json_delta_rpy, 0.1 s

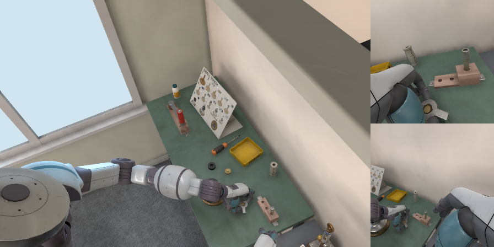R 595 -194 316, -12 45 -88, 97 26 0, 119, tips 21 -14 152, 30 130 154, 6 130 155. L 720 62 13, 8 -25 -97, -95 -30 0, 20, tips 24 -29 133, 26 -85 135, 9 -54 89. Camera 399 -511 1438, 15 62 -77, 90 -40 -15

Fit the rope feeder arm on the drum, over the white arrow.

{"left": {"position": {"x": -0.3, "y": 0.4, "z": 10.4}, "rotation": {"roll": 0.0, "pitch": 0.0, "yaw": -1.0}, "grip": 0.04, "middle": {"middle_x": 0.0, "middle_y": 0.3, "middle_z": -1.2}}}
